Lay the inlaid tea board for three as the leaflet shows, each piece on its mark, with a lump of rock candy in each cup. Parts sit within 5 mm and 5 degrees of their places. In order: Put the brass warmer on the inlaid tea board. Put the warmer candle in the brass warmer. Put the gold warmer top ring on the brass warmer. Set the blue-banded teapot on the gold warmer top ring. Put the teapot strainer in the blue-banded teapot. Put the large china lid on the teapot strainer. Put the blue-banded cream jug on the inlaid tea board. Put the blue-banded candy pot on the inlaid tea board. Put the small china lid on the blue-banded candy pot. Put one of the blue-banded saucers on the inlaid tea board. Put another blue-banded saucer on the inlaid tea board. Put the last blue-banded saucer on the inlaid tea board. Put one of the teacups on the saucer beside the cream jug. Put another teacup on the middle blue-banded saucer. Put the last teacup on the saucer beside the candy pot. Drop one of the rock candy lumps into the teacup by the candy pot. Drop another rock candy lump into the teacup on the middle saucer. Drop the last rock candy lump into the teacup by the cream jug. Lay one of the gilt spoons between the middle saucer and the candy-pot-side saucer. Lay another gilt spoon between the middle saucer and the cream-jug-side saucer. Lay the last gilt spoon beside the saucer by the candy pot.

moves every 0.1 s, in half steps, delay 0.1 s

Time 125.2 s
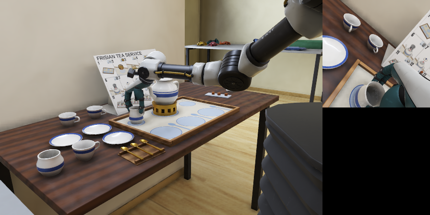C518 R473584510500600500426500567043t514514624i524572626m506573626r490542556l478542551e557536447

Rt500496500i500505500m500505500
Rt500487500i500516500m500516500r500500503l500498504
Rt501491500i500514500m500513500r500499504l500499503
Rt501496500r500498507l501498506
Ri500502500r500499504l500499503
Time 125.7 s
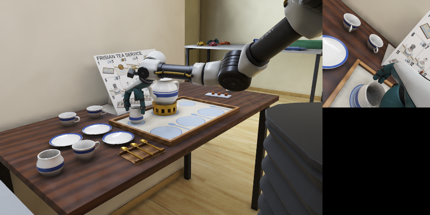C518 R473585510500600500426500567069t515503625i524588626m506588626r490542559l478541554e557536447

Rr500500504l500500503
Rt500501500i500499500r500500502l500500502
Rr500500502
Rr500500502
Rr500500502l501500501
R501482499t500495500i500505500m500505500r500499501
R501458499
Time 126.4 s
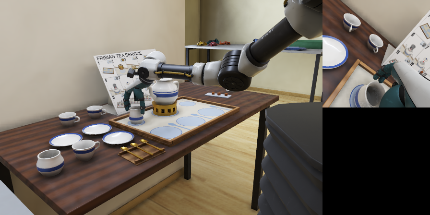C518 R473584510500600500426500567068t515505625i524588626m506589626r490541566l479540559e557536447

R495436486500498500500
R484428463500494500500
R468442434500488500500l500499501
R454468411500486500500
R444490395500486500500
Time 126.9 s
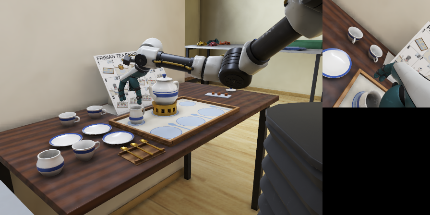C518 R469572502500600500422500563078t515500625i524593626m506593626r490540566l479539559e558535448

R440496391500488500500
R442496393500488500500
R442496393500486500500
R443496394500486500500
R442494393500486500500
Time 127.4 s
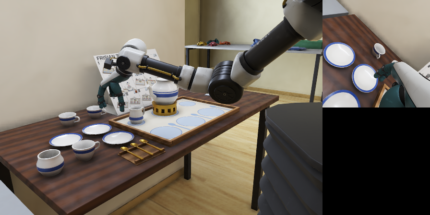C518 R454572477500600500416500554078t515500625i524593626m506593626r490540566l479539560e548542435

R442496393500486500500
R443496394500486500500
R444496393500486500500
R444496393499486501500
R442496393499486501500
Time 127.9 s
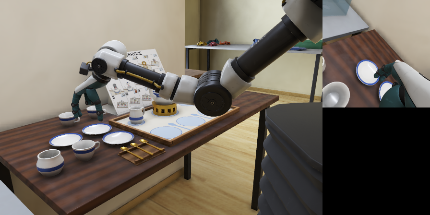C518 R441571454500600500411500545078t515500625i524593626m506593626r490540566l479539560e536545418

R442496393500488500500
R444496395500488500500
R447496401500488500500
R453496413501488501500
R461496424501490501500
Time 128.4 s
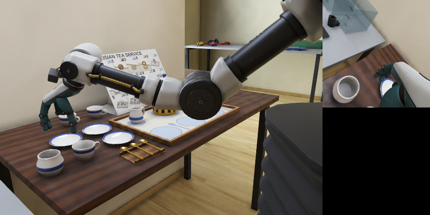C518 R426571427500600500406501534078t515500625i524593626m506593626r490540566l479539560e525542400

R473496446
R487494471
R497496491500498500500
hold
hold
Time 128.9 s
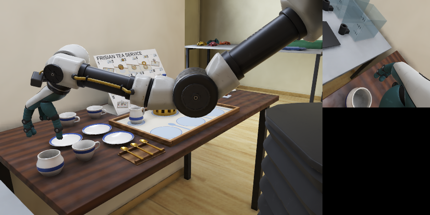C518 R421571418500600500405500530078t515500625i524593626m506593626r490540566l479539560e521538393

hold
R503496497
R504510499
R504532499
R504552499
R504560499
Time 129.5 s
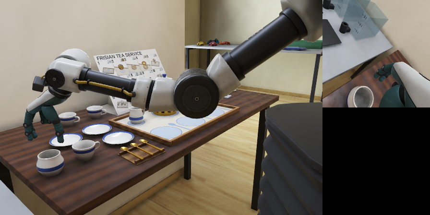C518 R421575418500600500405500530078t515500625i524593626m506593626r490540566l479539560e521538393

R504558499
R503546497
R503528497
hold
hold
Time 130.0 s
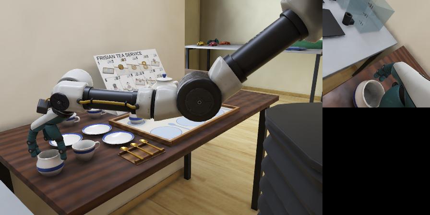C518 R422587418500600500405500530078t515500625i524593626m506593626r490540566l479539560e523540393

hold
R501496499
hold
Rt500504500i500497500m500495500
hold
Rt500504500m500495500
Rt500504500i500497500m500495500
Rt500504500m500495500
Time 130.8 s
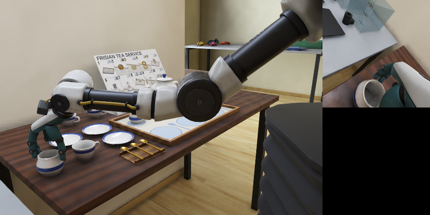C518 R422587418500600500405500530071t515504625i524590626m506588626r490540566l479539560e523540393

Rt500504500i500497500m500495500
Rt500504500i500497500m500495500
Rt500504500i500497500m500495500
Rt500504500i500497500m500500499
Rt500504500i500497500m500502500
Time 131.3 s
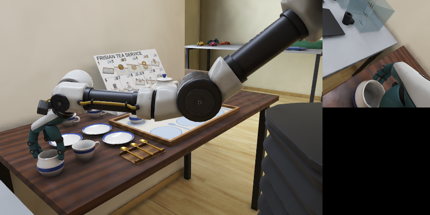C518 R422587418500600500405500530059t515509625i524586626m506581626r490540566l479539560e523540393

Rt500499500i500496500
Ri500496500
Ri500496500
Rt500505500i500499500m500498500
Rt500514499i499496499m500493499r500501498l500501498
Rt501523497i499491499m500489498r500500497l501500497
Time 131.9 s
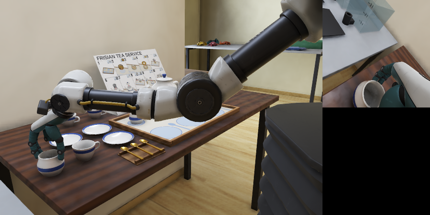C518 R422587418500600500405500530057t515510625i524581626m506583626r490540566l479539560e523540393

Rt501523496i499489498m500489497r500500497l501500497
Rt502524496i499486498m500487497r500500497l501501497
Rr500500497l501500497
Rr500500497l500500498
Rr500500497l500500498
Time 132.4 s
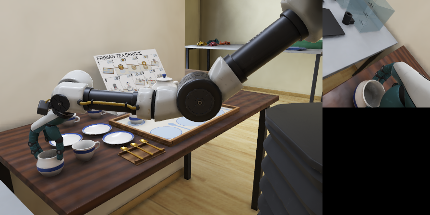C518 R422588418500600500405500530052t515513624i524580625m506581625r490540561l479540555e523540393

hold
Rr500501497l500501498
hold
hold
R501478499r499501499l500501499
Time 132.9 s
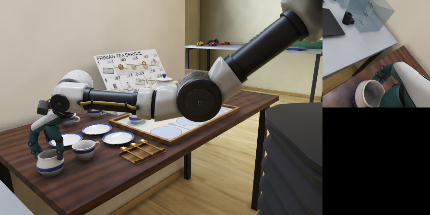C518 R422588418500600500405500530052t515513625i524580625m506580625r491541557l479540552e523540393

R501458499
R501432499
R503414497r500502499l500501499
R501394499
R501382499
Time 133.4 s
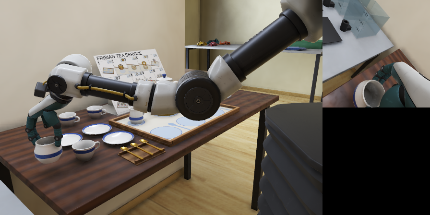C518 R422575418500600500405500530052t515513625i524580625m506580625r490542556l478542551e522540393

R501378499
R501378499
R501382499
R503392497
R503406497
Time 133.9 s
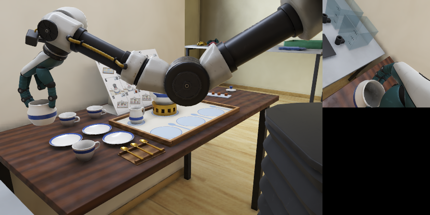C518 R421547418500600500405500530052t515513625i524580625m506580625r490543556l478542551e516532394

R503422497
R501450499
hold
hold
R503496497
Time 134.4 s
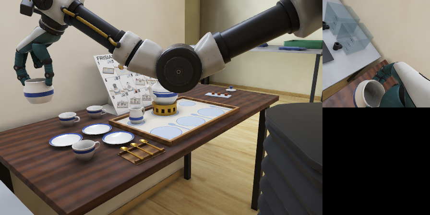C518 R422535418500600500405500530052t515513625i524580625m506580625r490543556l478542551e512524394

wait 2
B500499500
B499495498
B497490495
B496484493
B494479491
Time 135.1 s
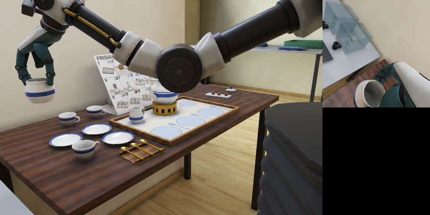C518 R422535419500600500405500531052t515513625i524580625m506580625r490543556l478542551e513525396

B493474488
B491469486
B490465484
B489461482
B488457480
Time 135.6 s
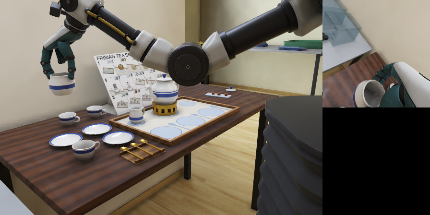C518 R430535442500600500406500535052t515513625i524580625m506580625r490543556l478542551e520525413

B487453479
B486450478
B485449477
B484446476
B484445475
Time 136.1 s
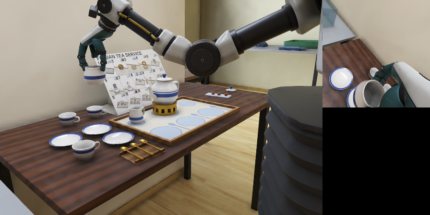C518 R447535477500600500409500542052t515513625i524580625m506580625r490543556l478542551e534525442

B484444475
B484445475
B484445475
B485446476
B485447476
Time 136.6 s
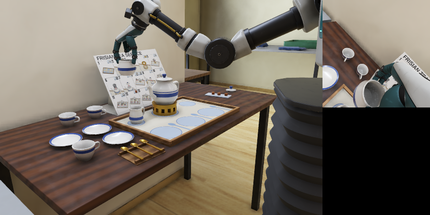C518 R467535513500600500413500549052t515513625i524580625m506580625r490543556l478542551e552525473

B486450477
B486453478
B487455480
B488458482
B490463484
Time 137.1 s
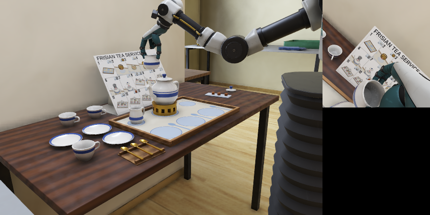C518 R492535551500600500417500556052t515513625i524580625m506580625r490543556l478542551e572525501

B491468485
B492472487
B493477489
B495481492
B497487494
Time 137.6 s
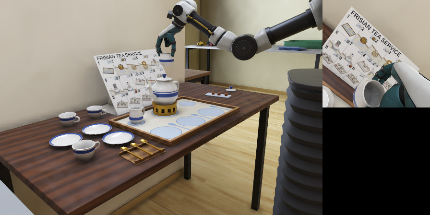C518 R508535571500600500420500561052t515513625i524580625m506580625r490543556l478542551e585525517

Rt503524496m499488498 B498493497
hold
hold
hold
hold
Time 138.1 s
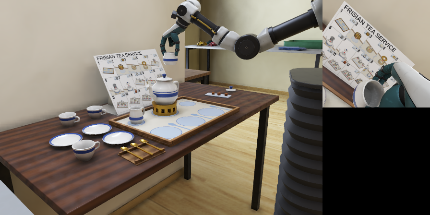C518 R511535575500600500421500561052t516513625i524580625m506580625r490543556l478542551e588525521

hold
R514518497
R526542495500502500500
R538572494500504500500
R545584495500504500500t500524495
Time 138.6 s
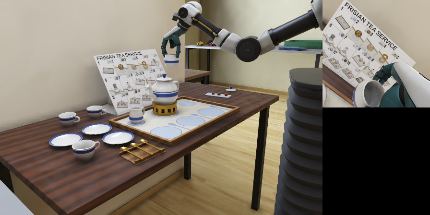C518 R514539575500600500421500562052t516513625i524580625m506580625r490543556l478542551e590528521

R554596496500504500500
R555598497500506500500
R554596496
R548590495500504500500
R543578495500504500500
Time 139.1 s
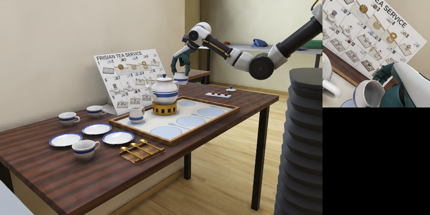C518 R525562575500600500424500565052t515513624i524580625m506580626r490543556l478542551e604546519

R535562497
R521536496
R509512497
hold
hold
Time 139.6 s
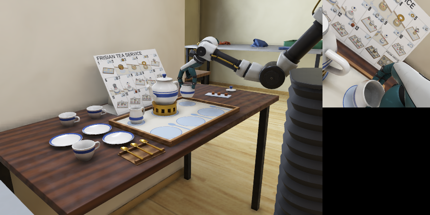C518 R532575575500600500425500566052t515513624i524580625m506580626r490543556l478542551e613553517

R500510497
R500526497
R501538499
R501534499
R501528499
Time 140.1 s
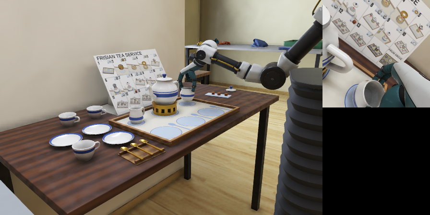C518 R532580575500600500425500566052t515513624i524580625m506580626r490543556l478542551e614554516

R502520496
R500508497
hold
hold
hold
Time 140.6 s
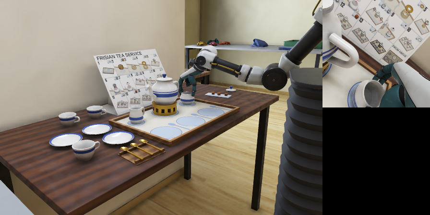C518 R532585575500600500425500566052t515513624i524580625m506580626r490543556l478542551e615555516

hold
R501498499
hold
R501498499
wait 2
Rt500512499i499493500m501494499
Rt500501500i500500501m500499500
Rt500498500i500502500m500502500
Rt500496500i500504500m499504500
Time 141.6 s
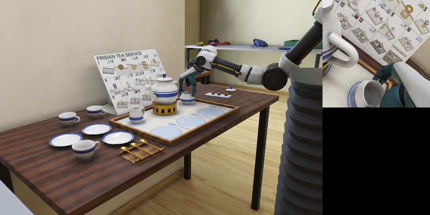C518 R532585575500600500425500566053t515512624i524581626m506580626r490543556l478542551e615555516

Rt500490500i500510499m500510500r500499502l500499501
Rr500497503l501497503
Rt500495500i500505500r500499505l500499504
Rm501501500r500499503l500499503
Rt500501500r500500502l501499506
